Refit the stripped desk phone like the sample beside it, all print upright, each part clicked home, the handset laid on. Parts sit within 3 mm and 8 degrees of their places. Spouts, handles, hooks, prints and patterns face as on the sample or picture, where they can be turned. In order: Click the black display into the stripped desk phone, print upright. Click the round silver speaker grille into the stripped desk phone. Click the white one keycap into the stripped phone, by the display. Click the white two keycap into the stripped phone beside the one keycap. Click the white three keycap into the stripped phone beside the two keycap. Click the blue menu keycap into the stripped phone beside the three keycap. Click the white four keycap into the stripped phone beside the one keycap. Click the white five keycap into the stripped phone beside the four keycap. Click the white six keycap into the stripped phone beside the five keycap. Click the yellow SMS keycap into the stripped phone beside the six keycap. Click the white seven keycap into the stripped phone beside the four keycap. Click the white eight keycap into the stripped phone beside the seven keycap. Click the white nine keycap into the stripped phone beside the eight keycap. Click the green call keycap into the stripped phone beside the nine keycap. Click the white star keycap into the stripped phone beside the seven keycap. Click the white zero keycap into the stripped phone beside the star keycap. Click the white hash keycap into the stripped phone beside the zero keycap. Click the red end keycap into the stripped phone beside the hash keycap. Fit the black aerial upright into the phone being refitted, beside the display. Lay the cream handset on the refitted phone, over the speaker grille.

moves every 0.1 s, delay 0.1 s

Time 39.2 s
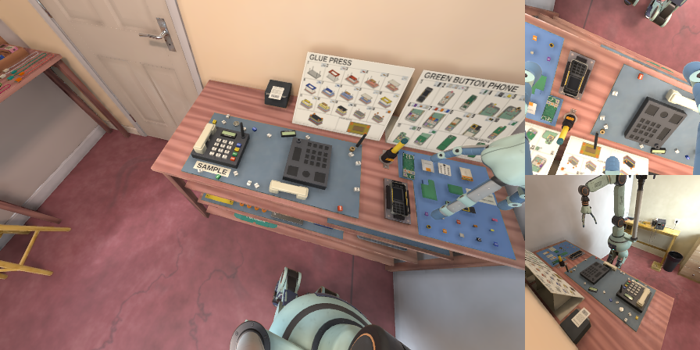C561 R599590293501600500408501538142t500418647i571541647m429541647e549504225

hold
B500501500
B501504501
B503508502
B504513503
B505517503
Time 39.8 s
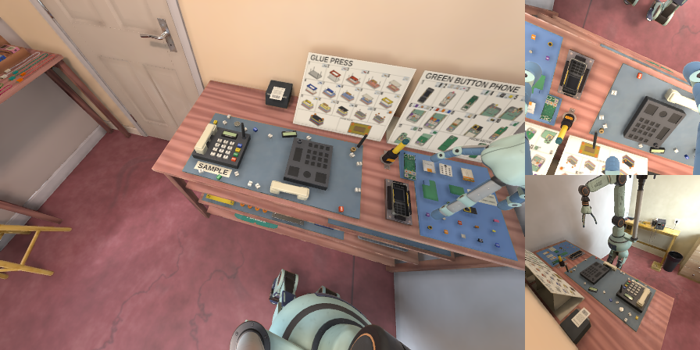C561 R599590293501600500408500538142t500418647i571541647m429541647e548504226

B505520504
B506523505
B507526506
B509529506
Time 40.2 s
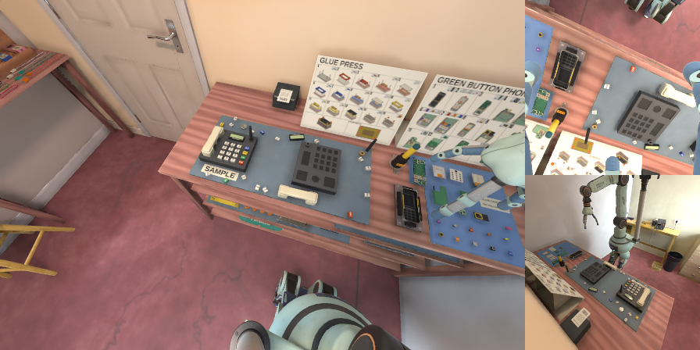C561 R599590293501600500408500538142t500418647i571541647m429541647e548504225

B509532506
B510534507
B510536508
B510537508
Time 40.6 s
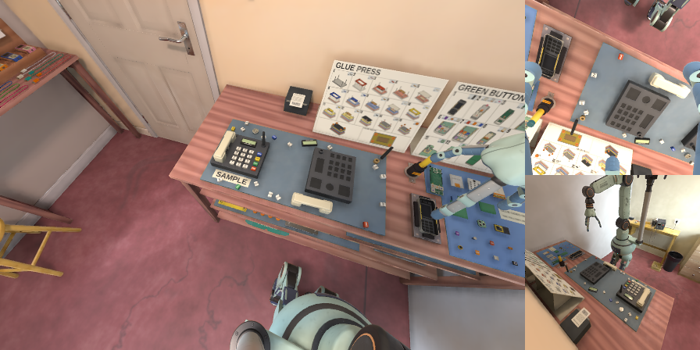C561 R599590293501600500408501538142t500418647i571541647m429541647e549504225

B510538508
B511538508
B511537508
B510537508
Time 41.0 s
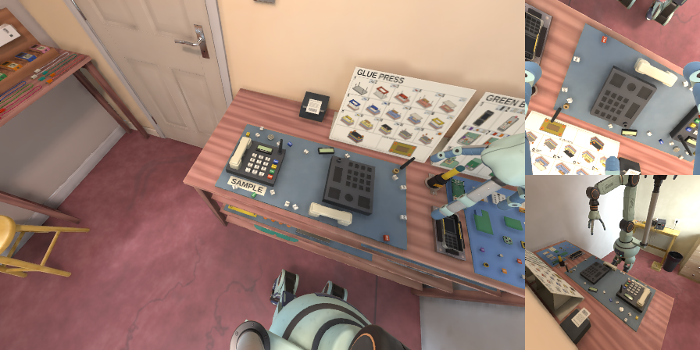C561 R599590293501600500408501538142t500418647i571541647m429541647e549504225

B510536507
B510535507
B509533507
B509531507
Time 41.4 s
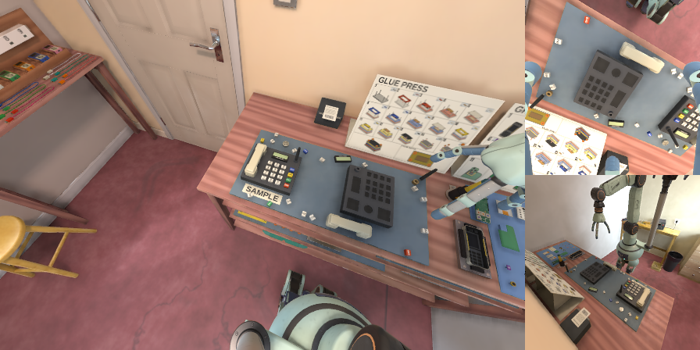C561 R600590293501600500408501538142t500418647i571541647m429541647e549504225

B508528506
B507525505
B506522504
B505519504
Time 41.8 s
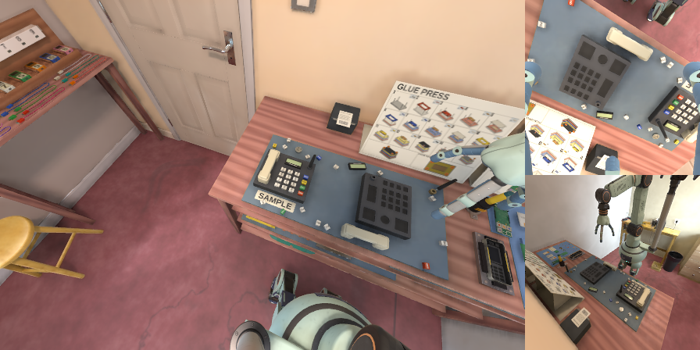C561 R599590293501600500408501538142t500418647i571541647m429541647e549504225

B504515503
B503510502
B502506501
hold
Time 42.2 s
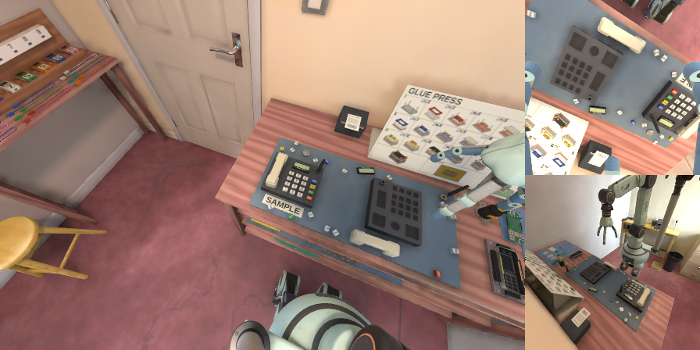C561 R600590293501600500408501538142t500418647i571541647m429541647e549504225

hold
hold
R500502501500501500500t500512500i490494500m510494500
R500505504500502500500
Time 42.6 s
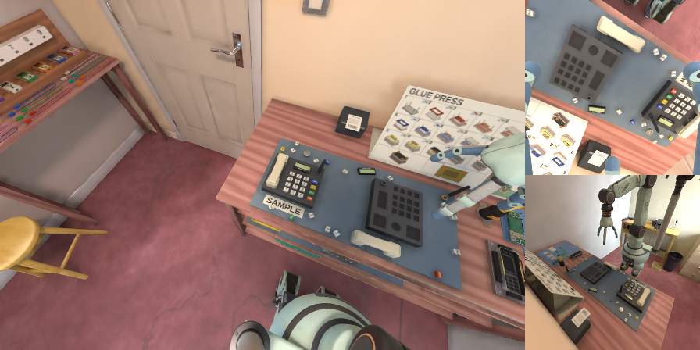C561 R599590293501600500408501538142t500418647i571541647m429541647e548504225

R501509508500503500500t500511499i491495499m509495499
R502514511500505500500t500507499i491495499m509495499
R502519515500508500500t500506500i490495500m510495500
R502523518500510500500t500505500i490494500m510494500
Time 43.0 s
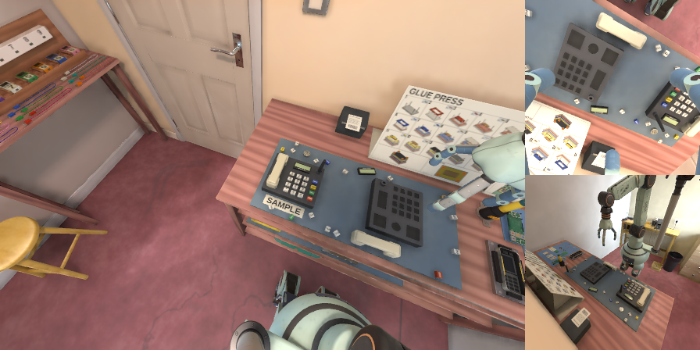C561 R600594296501600500410501543120t500432646i559534647m441534647e551504228

R502526522500511500500t500506500i489494500m511494500
R503527526500513500500t500507500i490494500m510494500
R503527528501515500500t500508500i490494500m510494500
R503527528501516500500t500508500i490494500m510494500
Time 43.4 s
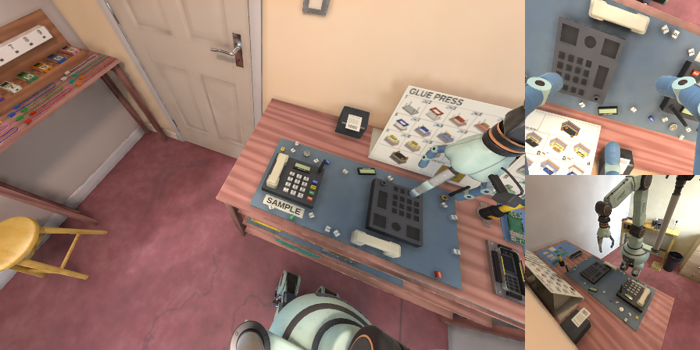C561 R601605306500600499418501558095t500440646i546527647m454527647e557507239

R503527528501516500500t500508500i491494500m509494500
R503527529500517500500t500509500i496497500m504497500
R503527529500517500500t500510500i496498500m504498500
R503527529501517499500i499500500m501500500
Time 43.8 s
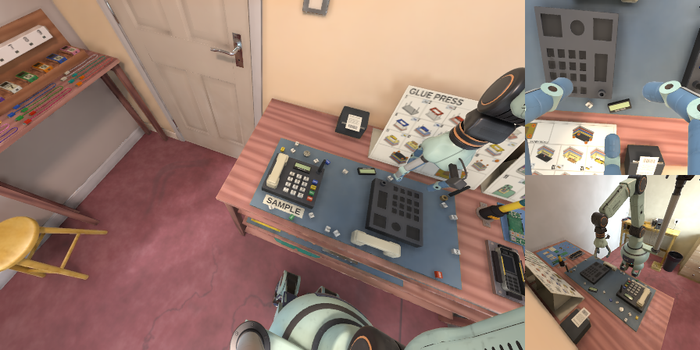C561 R602618318500600499435500576073t500450647i536520647m464520647e564512252

R503527528501517499500t500509499i486492497m514492497
R503528528500517500500t500504500i499499500m501499500
R504527529501517500500t500511498i487493497m513493497
R503527529501517500500t500501500i505503501m495503501
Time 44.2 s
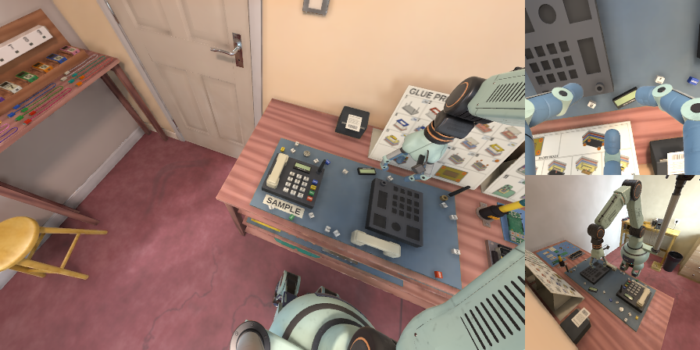C561 R603630331500600499457501590054t500460646i528516645m472516645e569521265

R503528529501516500500t500499501i505503501m495503501
R503528529500515500500
R503527526500514500500
R502527523501512500500
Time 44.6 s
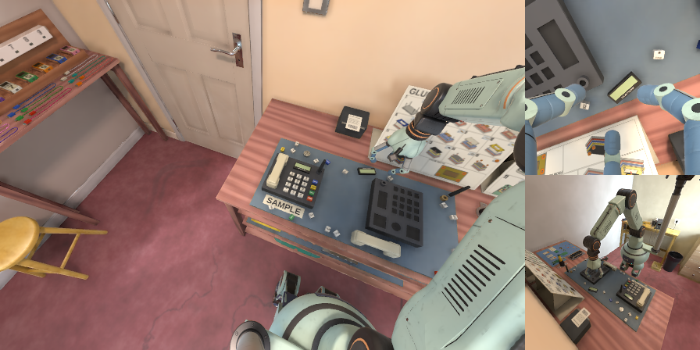C561 R604642344500600499481501598060t500461647i532519647m468519647e573532277

R502526520501510500500
R502524517501509500500
R502520513501507499500
R501516510501505499500
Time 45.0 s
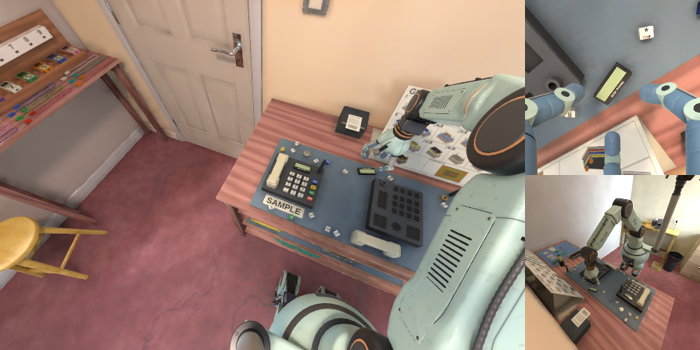C561 R605654352499600499497501600062t500461647i533519647m466519647e576542286

R500510506
R500506502500501500500
hold
R500501500
